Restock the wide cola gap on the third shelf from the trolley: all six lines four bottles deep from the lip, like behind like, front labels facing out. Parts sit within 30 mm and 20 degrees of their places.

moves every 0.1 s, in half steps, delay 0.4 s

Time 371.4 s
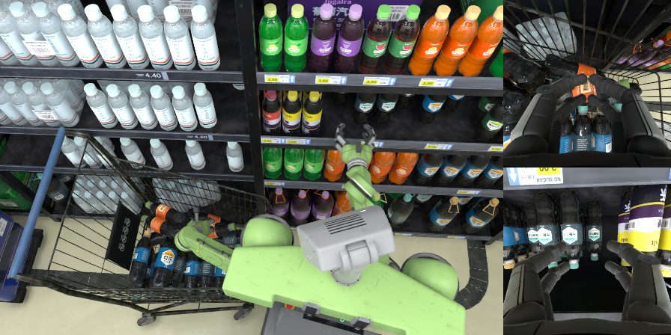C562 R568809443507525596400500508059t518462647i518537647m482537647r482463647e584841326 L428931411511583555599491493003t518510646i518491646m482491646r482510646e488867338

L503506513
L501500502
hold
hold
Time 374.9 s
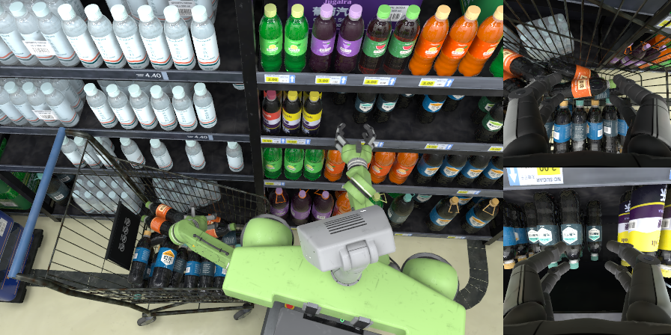C562 R568809443507525596400500508059t518462647i518537647m482537647r482463647e584841326 L428917406515585551599487493075t518546646i518455646m482454647r482546646e487864339

hold
hold
L502510494491502502500t500494500i500506500m500506500r500494500
L501526490482502504500t500489500i500511500m500511500r500488500
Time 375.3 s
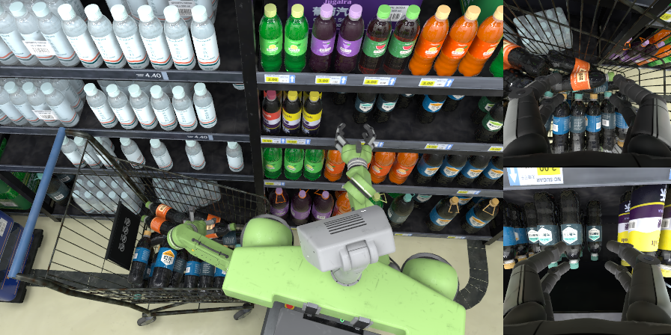C562 R568809443507525596400500508059t518462647i518537647m482537647r482463647e584841326 L428917402516585550599485494075t518546646i518455646m482454647r482546646e488864338

L502542486471502507500t500488500i500512500m500512500r500488500
L500554484464502509500i500507500m500507500r500493500
L501560482459504512500t500491499i500514498m500514498r500486498
L501564480458504511500t500498500i500502500m500502500r500498500
L501564482458504511500t500496499i500505499m500506499r500495499
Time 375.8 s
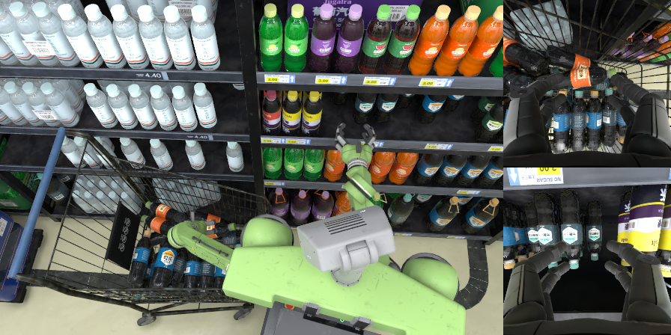C562 R568809443507525596400500508059t518462647i518537647m482537647r482463647e584841326 L428920401515588544599486493065t518540647i518460646m482459647r482541646e487864339

L501564482459502512500t500500501i500499501m500499501r500501501
L501566482459502512500
L501566480459504512500i500499501r500501501
L502560484466504509500
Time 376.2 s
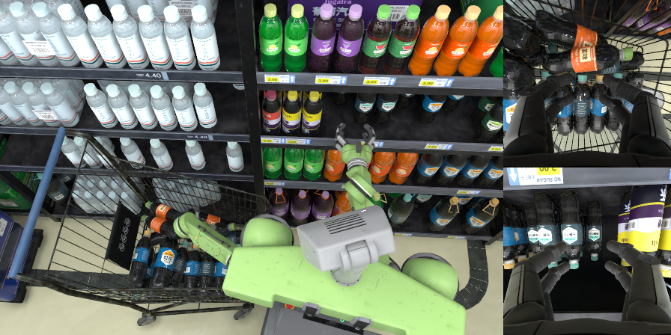C562 R568809443507525596400500508059t518462647i518537647m482537647r482463647e584841326 L428934397509599513599492494043t518530646i518471646m482471646r482529646e483865343

L501556488475502508500
L502552494
L502550499
L502550499499500502500
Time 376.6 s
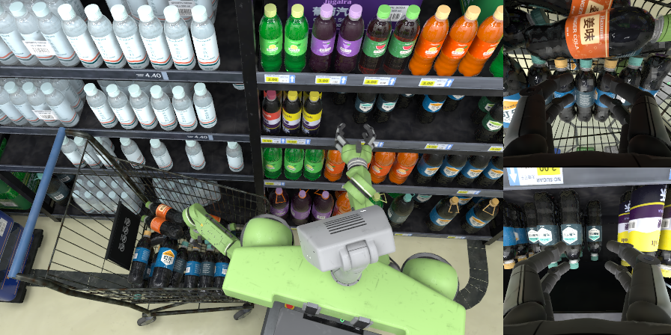C562 R568809443507525596400500508059t518462647i518537647m482537647r482463647e584841326 L427947393502599487600497494043t518530647i518471647m482471647r482529647e480865349

L500548500
L500540500
L500530500
L502524501
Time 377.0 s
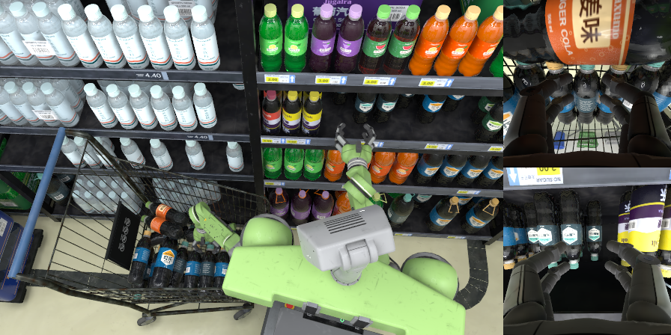C562 R568809443507525596400500508059t518462647i518537647m482537647r482463647e584841325 L428960391499597476600499493043t518530647i518471647m482471647r482529647e474863357

L502520499
L502512499
hold
hold
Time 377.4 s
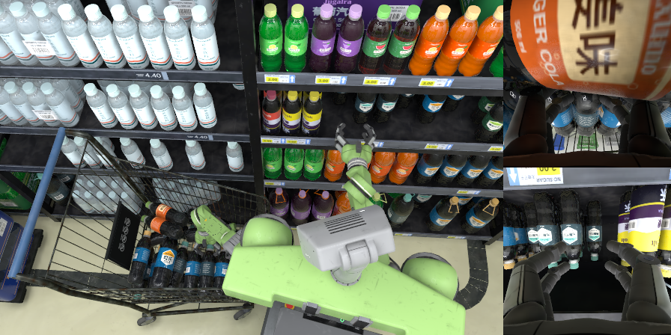C562 R568809443507525596400500508059t518462647i518537647m482537647r482463647e584841325 L427968391499597475600500493043t518530647i518471647m482471647r482529647e471862361

hold
Lr500497501
Lm500501500
hold
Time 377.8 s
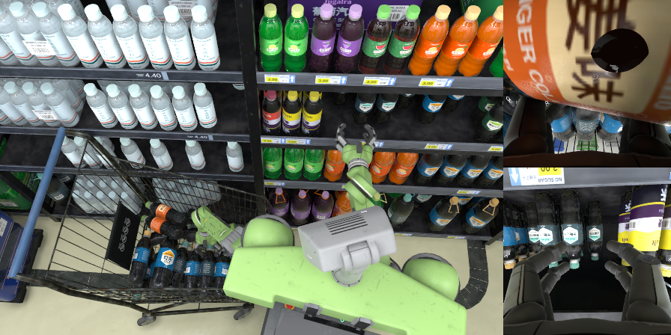C562 R568809443507525596400499508059t518462647i518537647m482537647r482463647e584841326 L427970392498597475600500493043t518530647i518470647m482470647r482531646e469861363

Lr500496500
hold
Lr500495500
hold
Lt500497500i500503500r500498500
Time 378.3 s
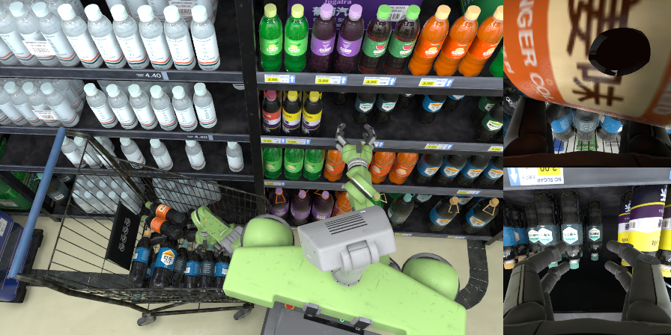C562 R568809443507525596400499508059t518462647i518537647m482537647r482463647e584841326 L427970392498597475600500493043t518530647i518470647m482470647r482531647e469861363

Lt500491500i500508500m500501500r500499500
Lt500487500i500512500
Lt500487500i500512500r500500501
Lt500500499i500513499r500500501
L501504496t500489495i500509496m500515496r500488497
Lt500475488i500527486m500534487r500468488
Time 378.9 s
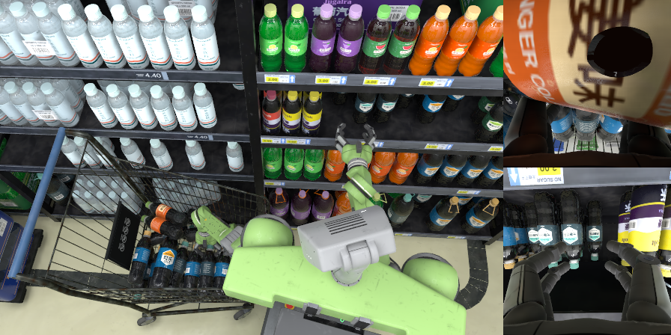C562 R568809443507525596400500508059t518462647i518537647m482537647r482463647e584841326 L427970392499597475600500494034t518524647i518474647m482470647r482532646e469861363

Lt500464481i500541474m500547476r500452477
Lt500463479i500543472m500549473r500451475
Lt500464480
Lm500550473
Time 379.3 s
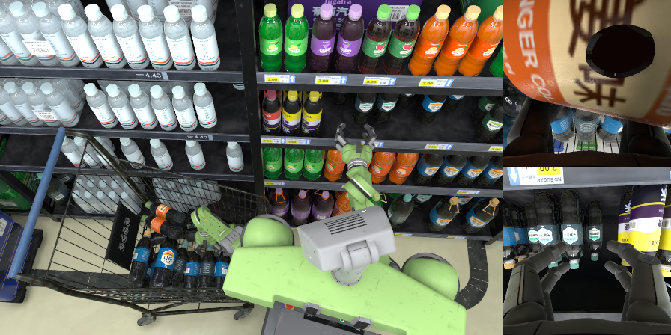C562 R568809443507525596400500508059t518462647i518537647m482537647r482463647e584841326 L427970392499597475600500493025t518522647i518480647m482471646r482530646e469861363

hold
hold
hold
hold
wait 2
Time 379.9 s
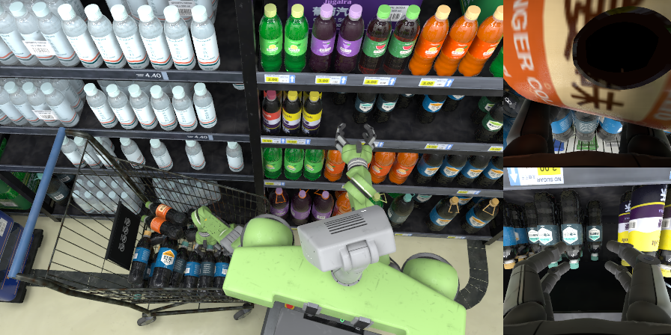C562 R568809443507525596400500508059t518462647i518537647m482537647r482463647e584841326 L427970391498597475600500493023t518520646i518481646m482471646r482529645e469861363

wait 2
L500490494506500500500
L501476490513500499500
L499464487515500500500
L499460487515502500500
L501458488515502500500
L502460486513500499500
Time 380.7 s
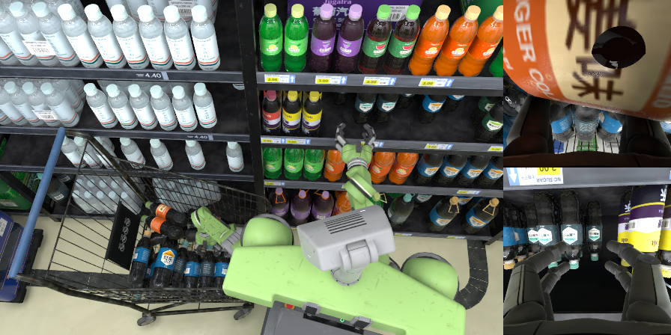C562 R568810443508526596400500508059t518462647i518537647m482537647r482463647e584841326 L427969391499597477600499493023t518520646i518481646m482471646r482529645e470862362

L500462484513500499500
L500462484513500497500
L499458479513500497500
L500452477515500498500
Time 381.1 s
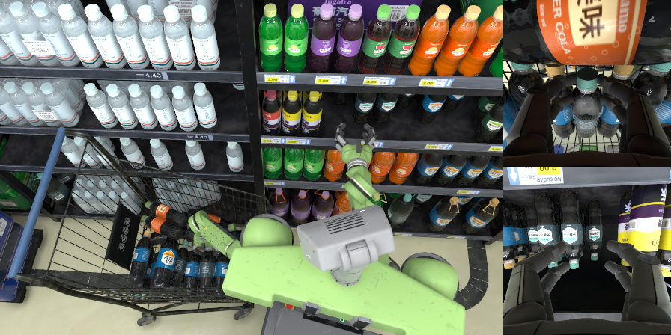C562 R568809443508525596400500508059t518462647i518537647m482537647r482463647e584841325 L427961390499599488600500493023t518519646i518480646m482471646r482529646e478866351

L500444475517502498500
L501440475521500498500
L500438477525500499500i500544472m500547473r500457476
L499436481525500499500
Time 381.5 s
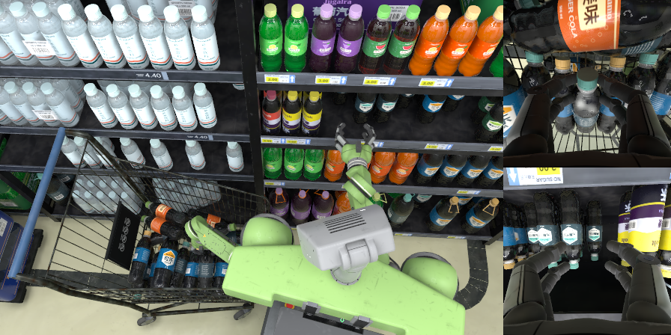C562 R568809443508525596400500508059t518462647i518537647m482537647r482463647e584841325 L427951387500600501600500493023t518520646i518480646m482473646r482527646e486867342

L499438487526500497500i500545470m500541477r500462480
L501444498528500497500t501469483i500541474m500521489r500485494
L502462523521500498500t501468483i500543473m500520490r500485494
L503484549515500498500t501467482i500543472m500521488r500483492
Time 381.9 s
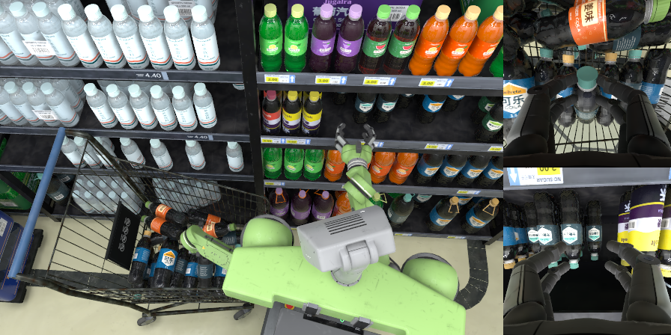C562 R568809443507525596400500508059t518462647i518537647m482537647r482463647e584841326 L427940383501599515600500493022t518519646i518480647m482479644r482519643e491866337

L505496566511500499500t500467481i500544471m500522486r500482490
L504498569511500499500
L504498569511500499500t500468482m500520488
L507500566513498499500t501467484i500542474m500519491r500483492
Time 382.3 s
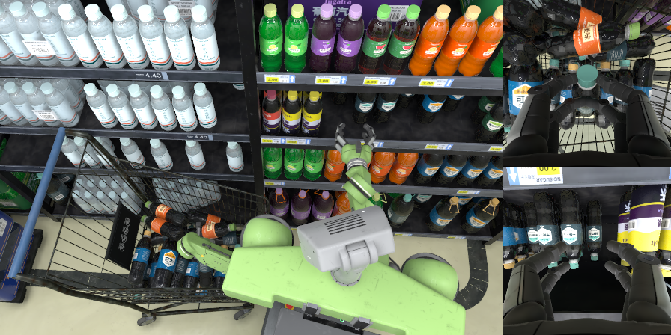C562 R568809443507525596400500508059t518462647i518537647m482537647r482463647e584841326 L427932387503595530600499492022t518519646i518481646m482495639r482505638e494865335

L507502564513498499500t501472487i500537479m500514495r500488496
L506504562513500499500t501478490i500533483m500509498r500493499
L505508549512500501500t500484494i499528487m500503501r500498502
L506514531t500492498i500512496m500506499
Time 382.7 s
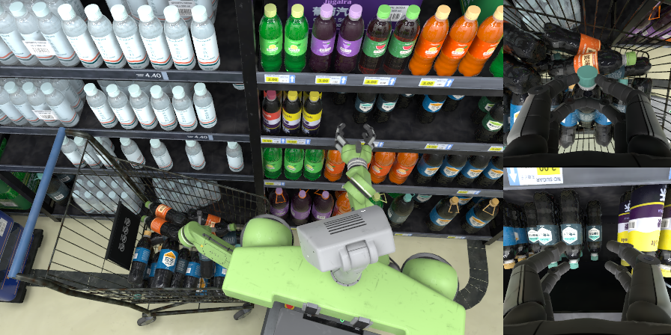C562 R568809443507525596400500508059t518462647i518537647m482537647r482463647e584841326 L428932401503594535600499493018t518516646i518482647m482495637r482505637e490865338

L503510513t500491497i500513495m500508497r500495499
Lt500506503i500493504m500493505r500507506
Lm500494505r500506506
L503498497t500501500i500502500m500499502r500501502
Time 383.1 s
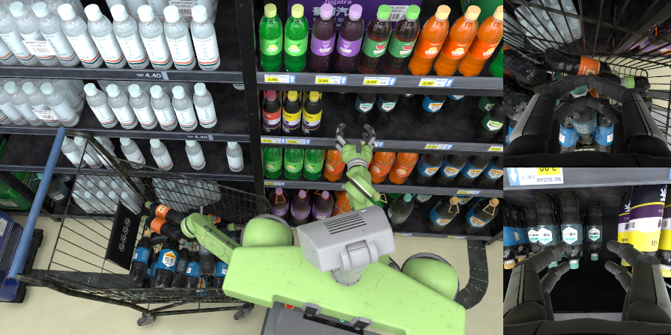C562 R568810443508525596400500508059t518462647i518537647m482537647r482463647e584841326 L429934412503592540600500493000t519506643i518495642m482494641r482506641e487865341

Lt500502501i500497501m500496503r500501501e500514500
Lm500495503
Lm500496502
hold
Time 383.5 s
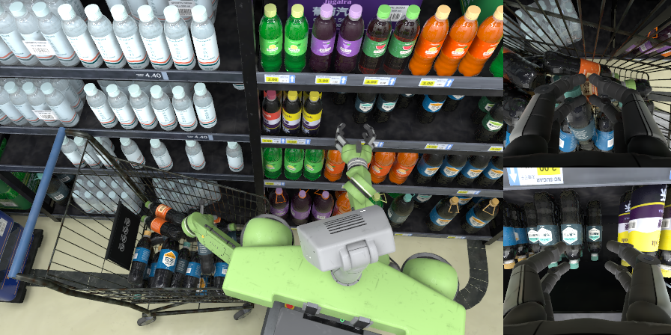C562 R568809443508525596400500508059t518462647i518537647m482537647r482463647e584841326 L429934413503591541600500493004t519510646i518490645m482491645r482512646e487865341

Lt500501500m500496501
L501488496t500507500i500494500m500489501r500506500
L500474494t500512500i500488501m500481501r500512500
L500462492t500516500i500484500m500475499r500516500
L501456490t500517500i500482500m500482499r500518500
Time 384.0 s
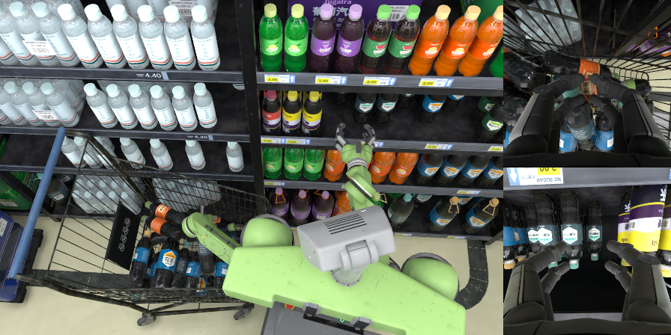C562 R568809443507525596400500508059t518462647i518537647m482537647r482463647e584841326 L429934413503591541600500493007t519511646i518488646m482490646r482512646e487866340

L500448485t500517500i500482500m500486499r500519500
L496442482501498498500t500517500i500482500m500487500r500519500
L493458471503492490500i500487500r500513500
L484484458505484481500m500495500
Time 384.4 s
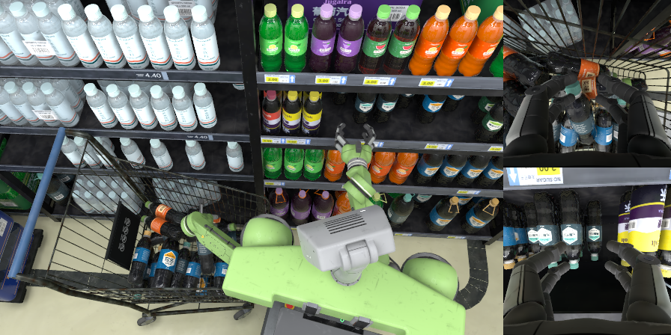C562 R568809443508525596400500508059t518462647i518537647m482537647r482463647e584841326 L429929412503591541600500493035t519526647i518475646m482469647r482525646e488866340

L481502455506482479500
L482506466504486485500
L491506479503492490500
L497504489
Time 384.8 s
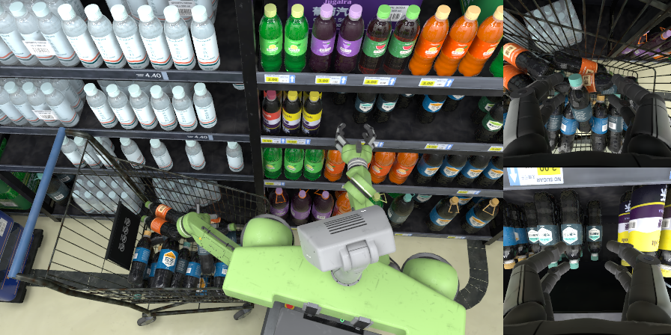C562 R568809443507525596400500508059t518462647i518537647m482537647r482463647e584841326 L427920406506590543600493499074t519545647i518455647m482455646r482545646e489864338

hold
hold
hold
L501500496
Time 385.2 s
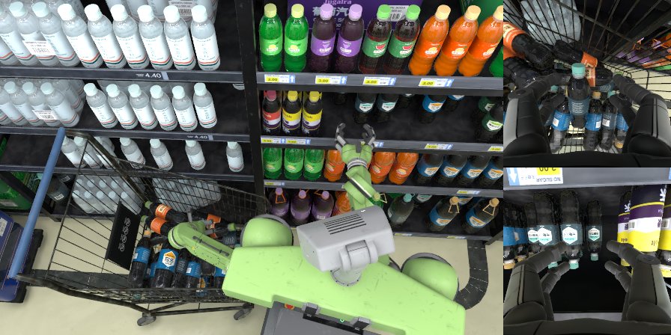C562 R568809443507525596400500508059t518462647i518537647m482537647r482463647e584841326 L425921401511588546599485506075t519546647i518454646m482454646r482546646e487864338

L501512488496500501500
L501528475492500500500
L500544463487502501500
L499556452483502502500
L498562446481504503500
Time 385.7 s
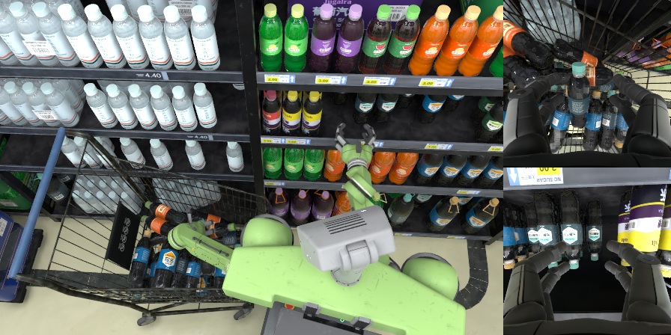C562 R568809443507525596400500508059t518462647i518537647m482537647r482463647e584841326 L425922401511589545599485506075t519546647i518454646m482454646r482546646e487864338

L498564446481504503500
L500564448481502501500
L501562457483502502500
L502556476489502503500
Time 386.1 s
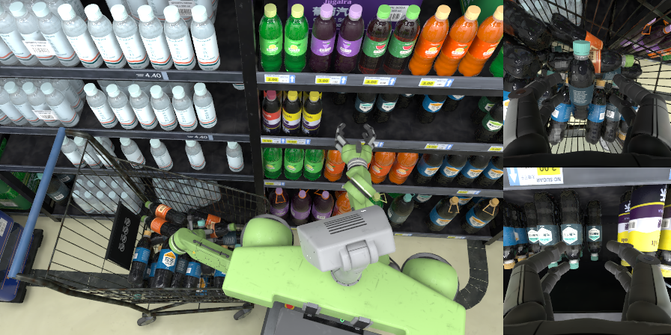C562 R568809443507525596400500508059t518462647i518537647m482537647r482463647e584841326 L424932392511593536599486506075t519546647i518454646m482454646r482546646e487865338

L504552495
L505544505
L507536506
L507530506500500500500
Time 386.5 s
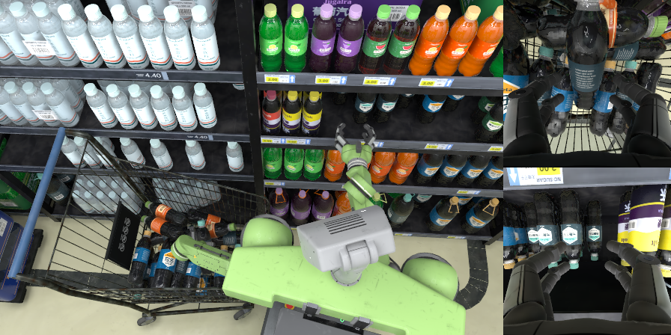C562 R568809443507525596400500508059t518462647i518537647m482537647r482463647e584841326 L424947382511597523599488505075t519546647i518454646m482454646r482546646e486866338

L503524505
L503514503
hold
hold
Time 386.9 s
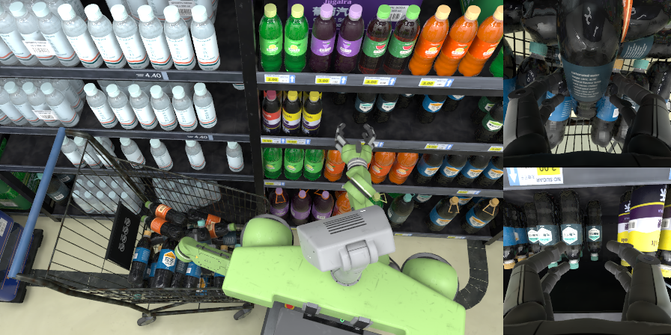C562 R568809443507525596400500508059t518462647i518537647m482537647r482463647e584841326 L425955384510597523599488505075t519546647i518454646m482454646r482546646e484867339

hold
L501498498t500494500i500506500m500506500r500494500
L499500498t500489500i500511500m500512500r500489500
Lt500488500i500512500m500512500r500488500
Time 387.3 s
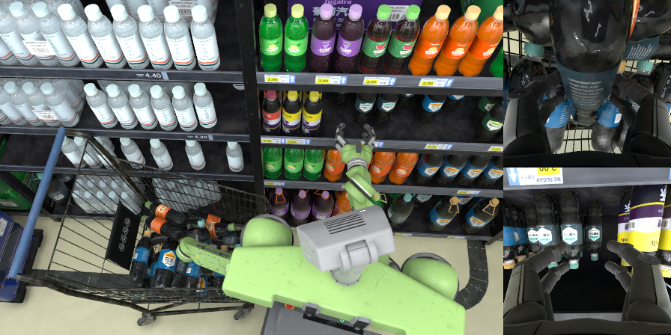C562 R568809443507525596400500508059t518462647i518537647m482537647r482463647e584841326 L425958384510597523599488505075t519546647i518454646m482454646r482546646e483867340

Lt500488500i500512500m500512500r500488500
Lt500499500i500501500m500502500r500498500
Lt500486497i500521496m500522496r500479496
Lt500472491i500540485m500541485r500460486
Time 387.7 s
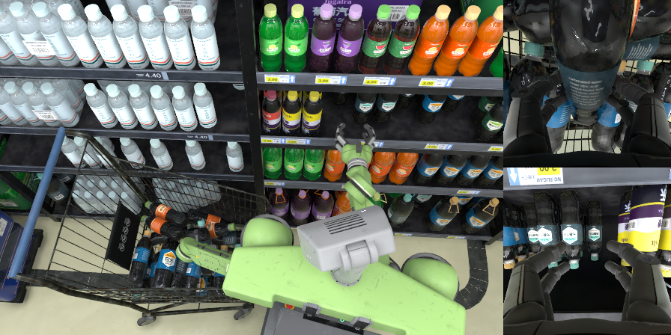C562 R568809443507525596400500508059t518462647i518537647m482537647r482463647e584841326 L425958384510597523599488505061t519538647i518461647m482462646r482539647e483867340

Lt500463485i500552475m500553475r500448476
Li500550476m500552476r500449477
L500494500
L501480498t499466487
L499464496
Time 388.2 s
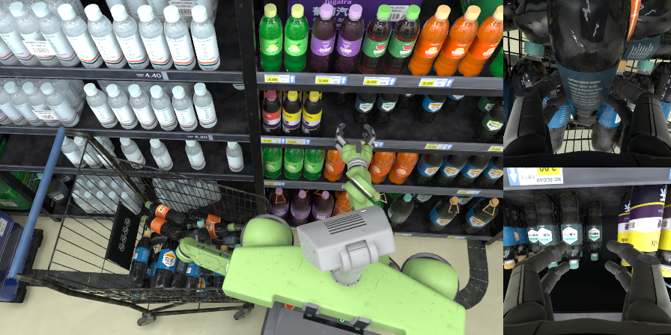C562 R568809443507525596400500508059t518462647i518537647m482537647r482463647e584841326 L425958384510597522599488505054t519535646i518465646m482464646r482537646e483867340

L498452493
L496442493
L496426491500500500500
L497412489
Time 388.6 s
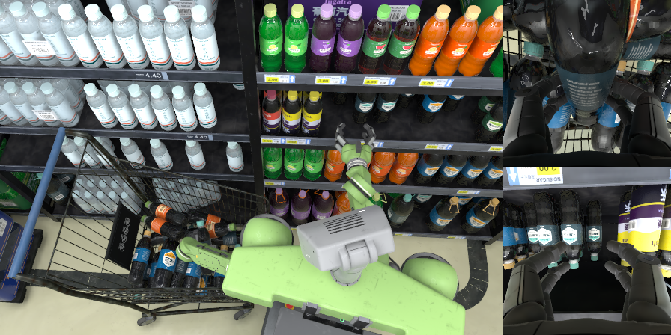C562 R568809443507525596400500508059t518462647i518537647m482537647r482463647e584841326 L425957384510597522599488505052t519534646i518465646m482464646r482536646e483867340

L497408489
L495410488
L496426491
L498448493e500498500
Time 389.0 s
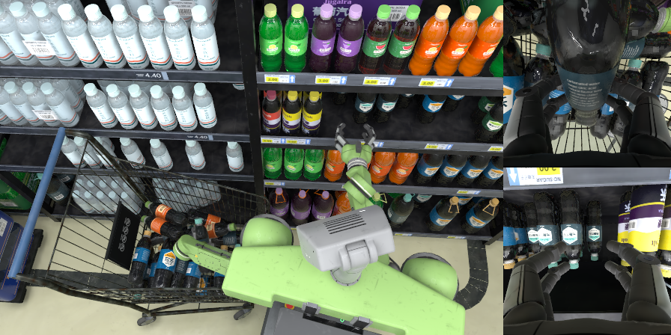C562 R568809443508525596400500508059t518462647i518537647m482537647r482463647e584841326 L424944383510597522599489505052t518534646i518465646m482464646r482536646e488866338

L499472496
hold
hold
hold
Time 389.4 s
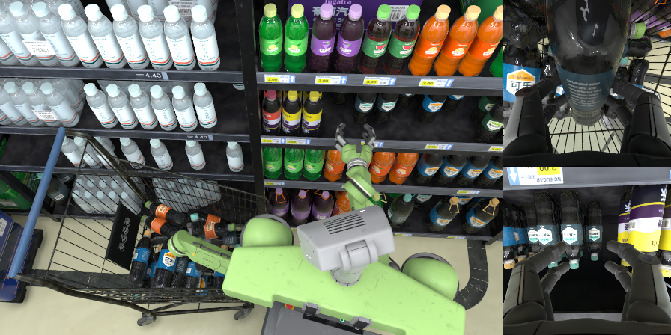C562 R568809443508525596400500508059t518462647i518537647m482537647r482463647e584842326 L424928381510597522599489505052t518534646i518465646m482464646r482536646e489864337

R497502497500492500500t500497500i500503500m500503500r500497500 L501482511505506497500
R488504497500482500500t500492500i500509500m500508500r500491500 L502464523512514493500
R479508494499472502500t500487500i500514500m500514500r500486500 L502442540518526488500
R471510492499464504500t500484500i500517500m500517500r500483500 L507428552523534485500
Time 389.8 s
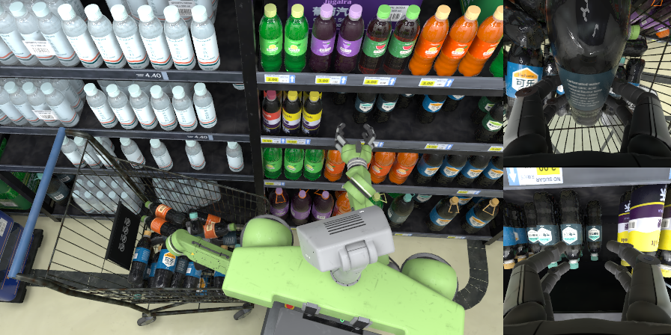C562 R568809443507525596400500508059t518462647i518537647m482537647r482463647e584842326 L423926381510597522599488505052t518534646i518465646m482464646r482536646e488864337

R462512488499456504500t500487500i500514500m500514500r500486500 L514410564526538486500
R457514482501448504500t500492500 L525400569530538489500
R459516474505446505500 L539396569529536491500
R463518467509446506500e508506492 L554400569529532493500e492478514
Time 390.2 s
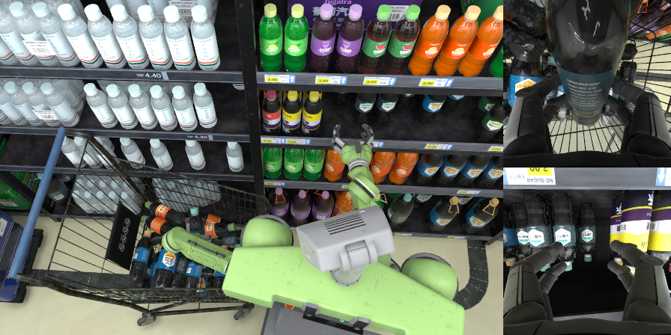C562 R565811443496526597400499496075t518454647i518545647m482545647r482455647e585842324 L424920386517595527598483495052t518534646i518465646m482464646r482536646e484862339

R469524462511446507500 L565406565529526493500
R476530458512446508500 L570408563529524491500
R479534455514446508500 L577410560530526488500
R481538455514448508500 L582416556530528488500
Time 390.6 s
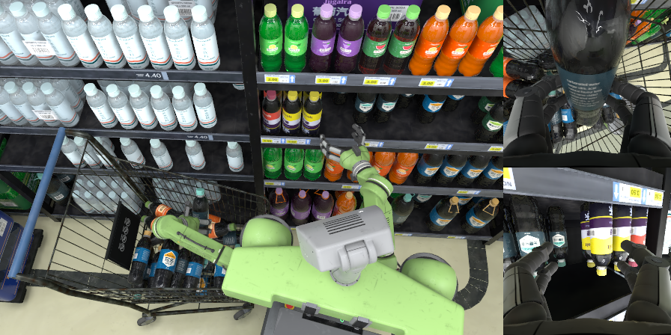C562 R554814439459524588409497459101t518441647i518559647m482558647r482442647e589844321 L430898402535585539591481462052t518534646i518465646m482464646r482536646e477855344

R483538456516456511500 L592422552530530488500
R486536461516462511500 L599428548529532485500
R488528468512472509500 L607436540525536486500
R494520478508482508500 L613444533520538487500
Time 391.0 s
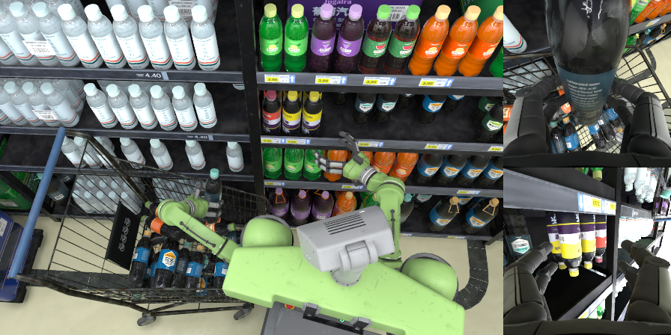C562 R548820431431515571428497431102t518441647i518559647m482559647r482441647e591848319 L443882414545576547582485446052t518534646i518465646m482464646r482536646e479852345

R498512485505490505500 L620452524516538488500
R500504492 L626460518514536487500
L627466512514534487500
L629470506512532487500
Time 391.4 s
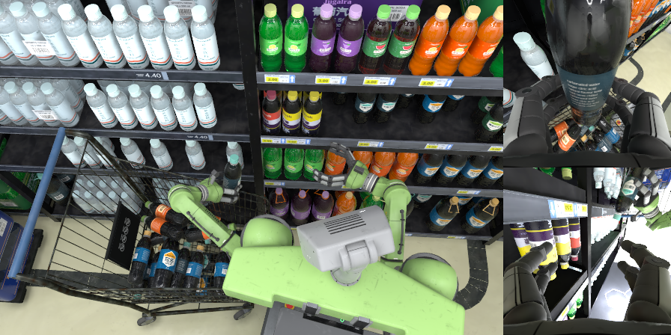C562 R544826423414504551449501414102t518441647i518559647m482559647r482441647e592852319 L464868425562562548566491426052t518534646i518465646m482464646r482536646e482849346

L630474502512530485500
L629476500513526483500
L620480500512522480500
L604484499511516482500
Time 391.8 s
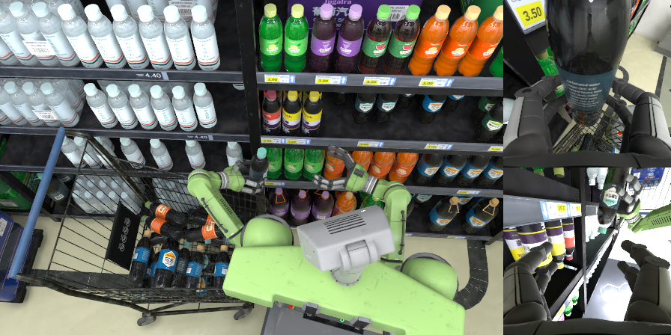C562 R544828422412500548452502412102t518441647i518559647m482559647r482441647e592853319 L490860429577552535545495411052t518534646i518465646m482464646r482536646e486847347

L577486498510510486500
L552490498507506489500
L528492497504504493500
L511496497
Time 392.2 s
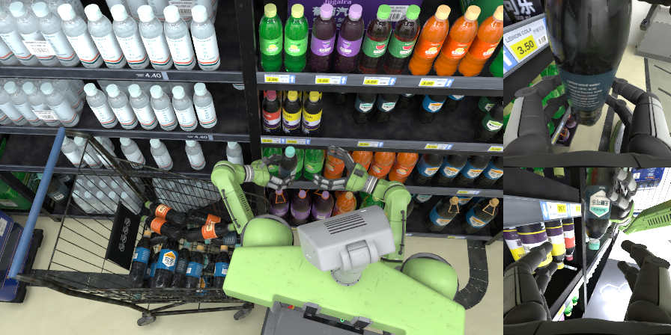C562 R544828422412501548452502412102t518441647i518559647m482559647r482441647e592853319 L516855430588541523526498404052t518534646i518465646m482464646r482536646e490850347

hold
hold
hold
R476500504501508498500t500506500i500496500m500495500r500504500
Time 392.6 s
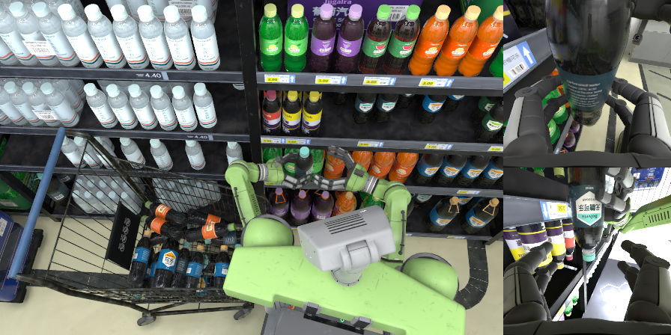C562 R544828422412501548452502412102t518441647i518559647m482559647r482441647e592853319 L528853430592533520520502402052t518534646i518465646m482464646r482536646e492851346

R451502514499518496500t500512500i500490500m500490500r500510500
R441502517502520494500t500511500i500489500m500489500r500511500
R445502520501516496500t500507500i500489500m500489500r500511500
R455502521t500504500i500489500m500489500r500511500
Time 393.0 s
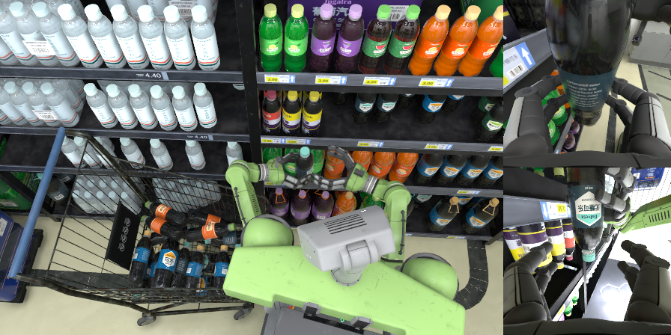C562 R543828422412501548452502412102t518441647i518559647m482558647r482441647e592853319 L529853430592533520520502402052t518534646i518465646m482464646r482536646e492851346

R465500522t500503500i500489500m500489500r500511500
R482500514t500505500i500488500m500488500r500511500
Rt500507500i500488500m500488500r500512500
Rt500509500i500500499m500488500r500512500
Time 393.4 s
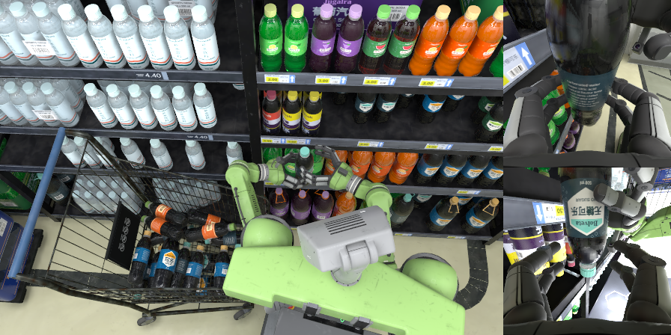C562 R531829427419503558442503419074t518454647i518544647m482544647r482456647e590853319 L528853430592533520521502402052t518534646i518465646m482464646r482536646e492851346

Rt500512500m500487500r500513500
R501498496t500499500m500487500r500513500
Rm500494499r500513499 L501496498
Rt500509498i500490499m500489496r500509497
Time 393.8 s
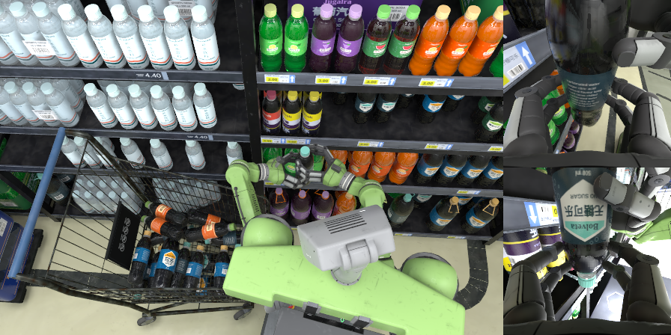C562 R528829429419503558442503419060t518461647i518537647m482530647r482470647e589853321 L529853430592533520520501402052t518534646i518465646m482464646r482536646e492851346

Rt500525494i500469493m500470487r500529487
Rt500537487i500453482m500455474r500544473
Rt500539485i500449477m500452469r500547469
Rm500453470r500546470
